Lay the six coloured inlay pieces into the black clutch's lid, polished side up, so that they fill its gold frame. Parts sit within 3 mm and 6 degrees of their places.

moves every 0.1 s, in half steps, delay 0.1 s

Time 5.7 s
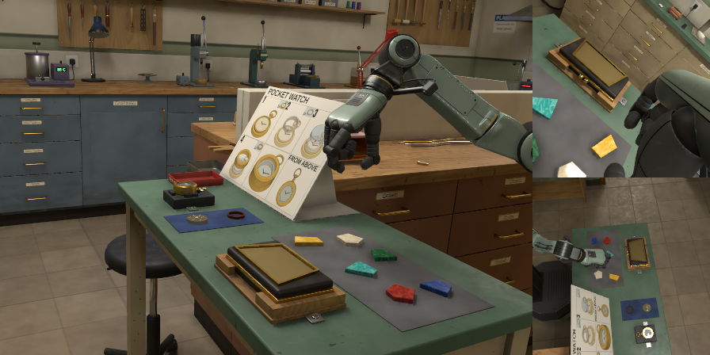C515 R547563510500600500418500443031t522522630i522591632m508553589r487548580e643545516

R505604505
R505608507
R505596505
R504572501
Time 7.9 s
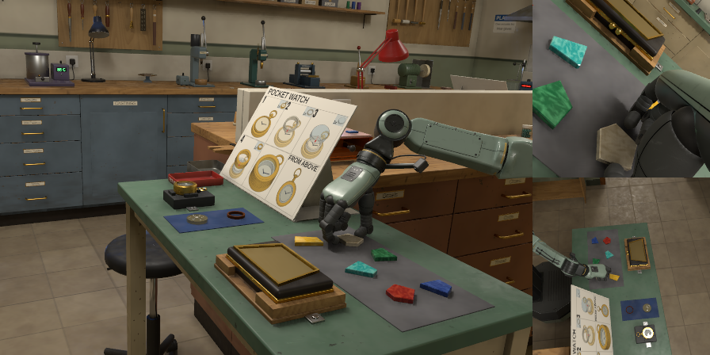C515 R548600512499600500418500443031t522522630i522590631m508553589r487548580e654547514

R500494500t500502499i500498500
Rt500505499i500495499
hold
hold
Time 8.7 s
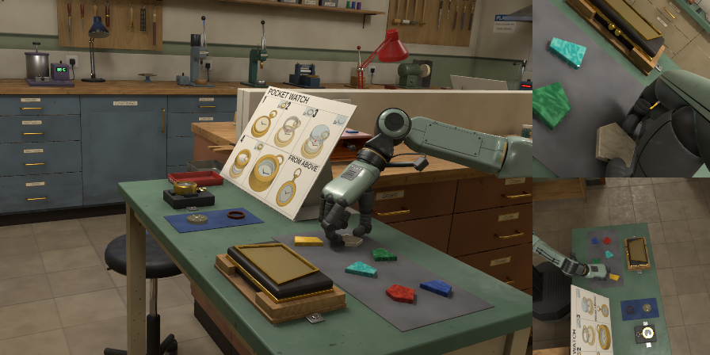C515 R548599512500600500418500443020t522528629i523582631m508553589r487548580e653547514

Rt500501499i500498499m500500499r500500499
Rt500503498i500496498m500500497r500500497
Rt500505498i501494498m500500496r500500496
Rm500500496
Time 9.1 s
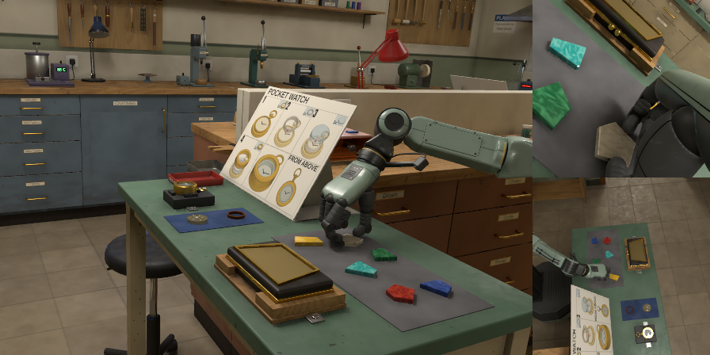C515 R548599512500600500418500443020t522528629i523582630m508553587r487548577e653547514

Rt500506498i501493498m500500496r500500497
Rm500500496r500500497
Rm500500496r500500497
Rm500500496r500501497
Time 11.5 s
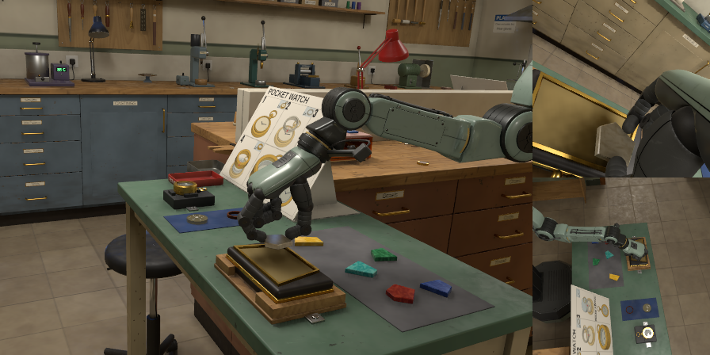C515 R508584468501600500404501472020t522529629i523582631m508554576r487551567e620535500

hold
hold
R498506500
R496510501
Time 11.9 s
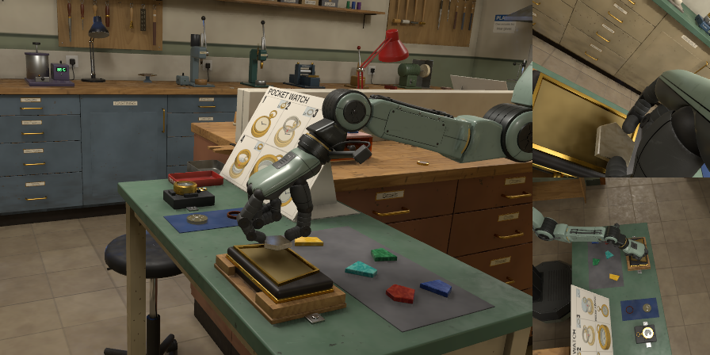C515 R508585469500600500404500472020t522529629i523582631m508554576r487551567e620535500

R498512502
R500514502
R500512500
R500508500
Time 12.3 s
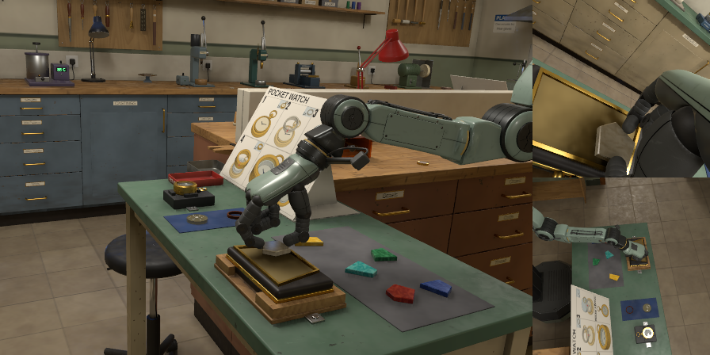C515 R508588469500600500404500472020t522529629i523582631m508554576r487551567e620535500

R500504500
R502502502t499504498i501494498
R502502502500498500500t500501499i501498499
R500502502t500499500i500501500
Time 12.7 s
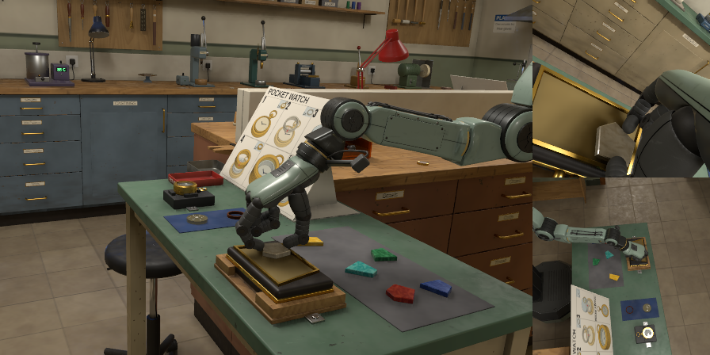C515 R508588469500600500404499471020t522529629i523582631m508554576r487551567e620535500

R500502502500500500500
Rt500498500i499501500
Ri499502500
Rt500496500i500503500
Rt500496500
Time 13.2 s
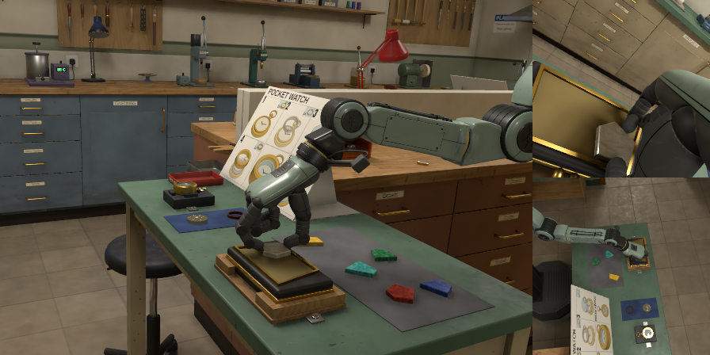C515 R508588469500600500404500471022t522528629i523583631m508554576r487551567e620536500

Rt500496501i500502500
hold
hold
hold
R500490500
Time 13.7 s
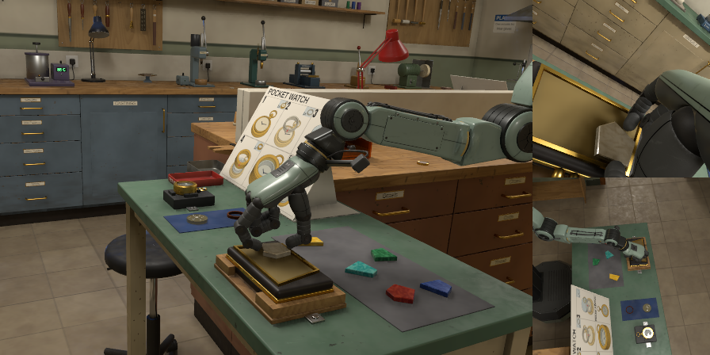C515 R508588469500600500404500471027t522524629i522586631m508554576r487551567e620535500

R502478500500502500500
R512468500500508500500t500501500m500499504r500499504
R531468503500518500500t499499500i499504500m500500507r500499506
R555476506500536500500t499497503i499506504m500500507r500499508
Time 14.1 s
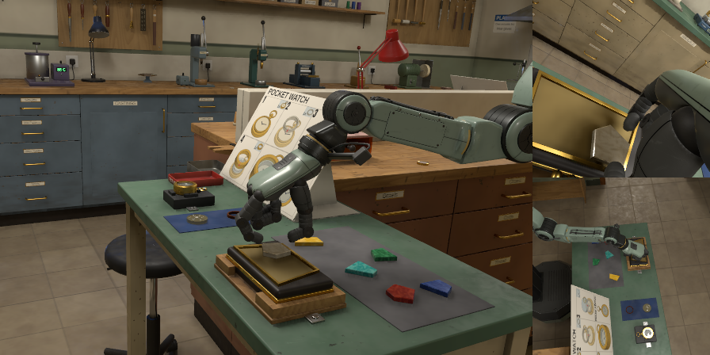C515 R509584469500600500403500474028t522523630i522586631m508554577r487551568e621536500

R578486509500550500500i499505504m500500507r500499507
R588496509500556500500t499498503m500499506r500499506
R588506509502558500500m500499505r500499504
R584518510502556498500
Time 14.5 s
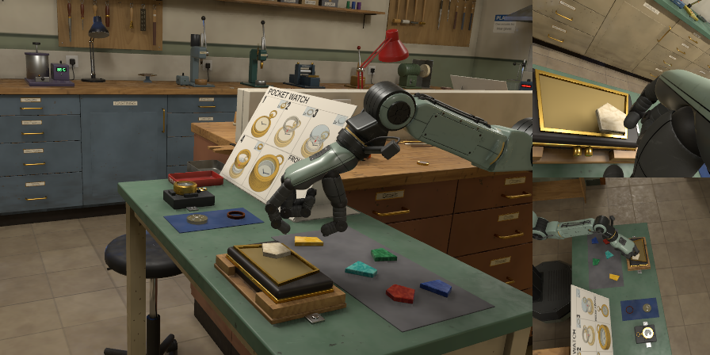C515 R525581471499600499400499507033t521520632i521592635m508553587r487549577e636542500

R582528510502554498500
R578540509502550498500
R568548508502544498500
R543548506502530498500
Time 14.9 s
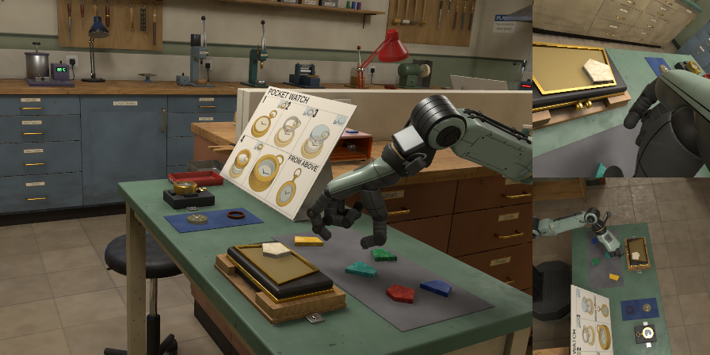C515 R544588474499600500413499550033t521520633i521592635m508552589r487549579e650546501

R520540501502514498500
R506524499
hold
hold
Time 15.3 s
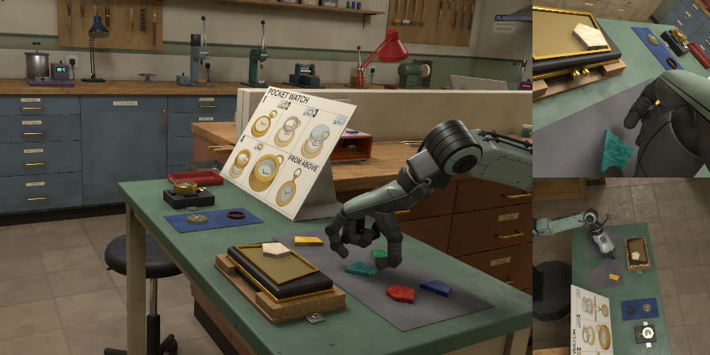C515 R549595474499600501419499558033t521520633i521592635m508552589r487549579e651546501

hold
R504506501498500500500
R507514503
R504518501
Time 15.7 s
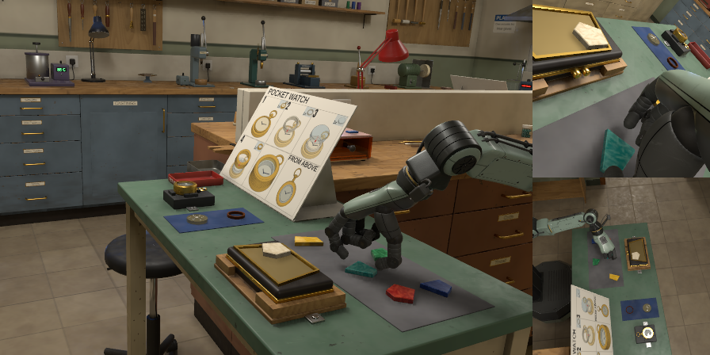C515 R549595474500600500419500558033t521520633i521592635m508552589r487549579e652547501

R502516500t501502496i500498497
R500512500t502505496i501495496
R500506500
Ri501496498
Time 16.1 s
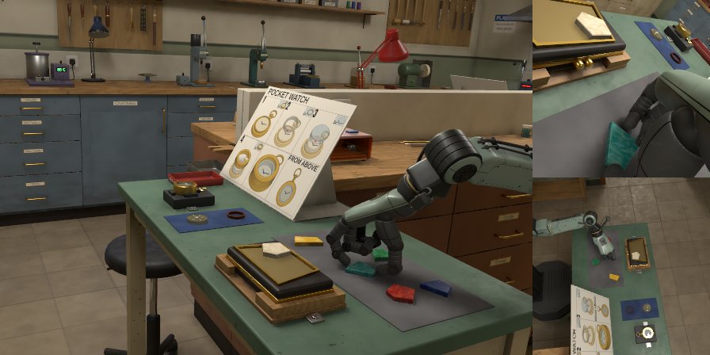C515 R550598474500600500419500558030t522522630i522590632m508552589r487549579e652547502

R500500500t500501499i501496499
Rt500501500i501495500
Rt500502499i500495500
Rt500501500i499500500
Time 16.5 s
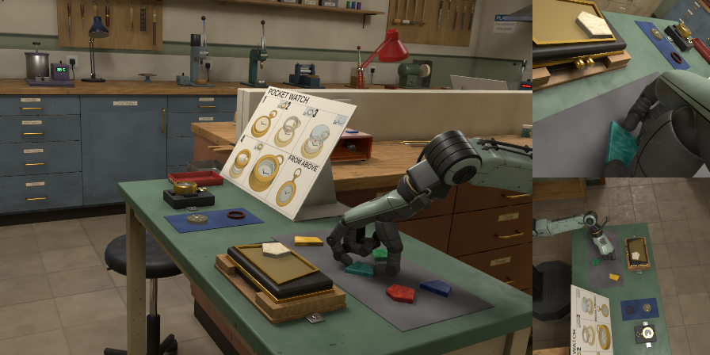C515 R550599474499600500419500558024t522525629i523584631m508552589r487549579e653547502

Rt500504499i500498499m500500499r500500499
Rt500506498i501496498m500500496r500500496
Rt500506498i501494498
R500496500m500500496r500500496
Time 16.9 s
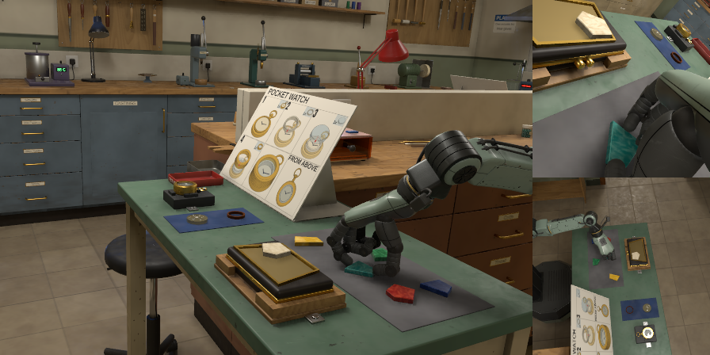C515 R550599474499600500419500558024t522526629i522585631m508552588r487549578e653547502

R498478498500498498500t500506498i501493497m500500496r500500497
R493454493500492498500m500500496r500500497
R477434481500478500500m500500496r500501497
R461428467500464500500
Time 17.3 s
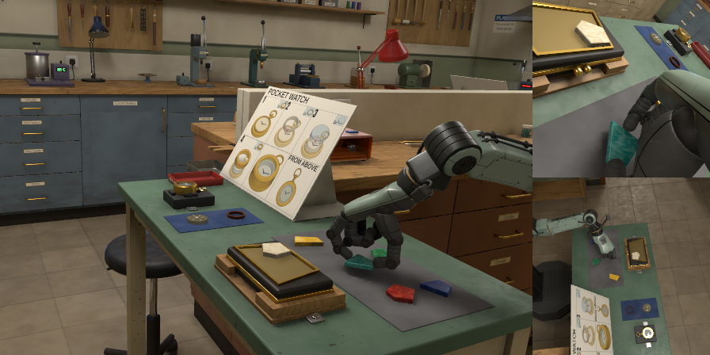C515 R548592473500600500416500554024t522526629i522585630m508552582r487549573e651546501

R445442458500450500500i501493498m500500496r500501497
R434462449500438500500
R431480446500434500500m500501497r500501497
R431492446500434500500
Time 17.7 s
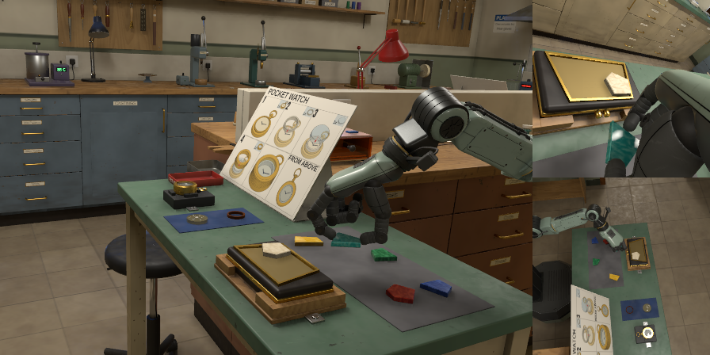C515 R538581465500600500403500523024t522526629i522585631m508552578r487550570e643544498

R431504446498434500500
R434514449496438503500m500501499r500501499
R448520461496452503500
R466520475498468502500
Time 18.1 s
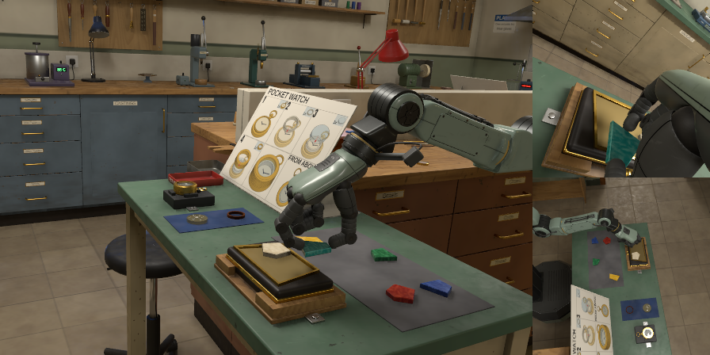C515 R523581453501600501404501474024t522526629i522585631m508554576r487551568e629539495

R486512486498484502500
R497506496
R502502500498500500500
hold
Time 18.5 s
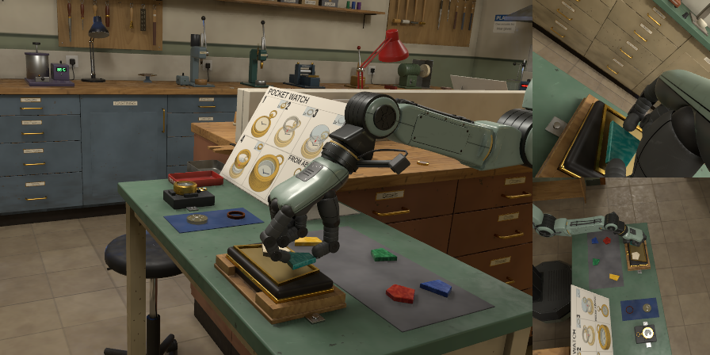C515 R518584449500600501409500459025t522526629i522585631m508554576r487552567e624537494

R500502500
R498506500
R498508500498500500500
R500510500
